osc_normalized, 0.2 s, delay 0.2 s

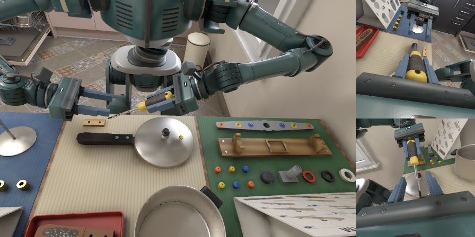R 333 -103 178, 1 98 -19, 100 -1 0, 46. L 333 18 189, 0 -88 -48, -100 0 0, 31. Base. Camera 725 3 584, -64 16 -75, 8 99 13

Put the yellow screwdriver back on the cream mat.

[0.000, 0.153, -0.031, 0.000, 0.000, 0.000, 0.60, 0.000, 0.000, 0.000, 0.000, 0.000, 0.000, 0.99, 0.000, 0.000, 0.000]
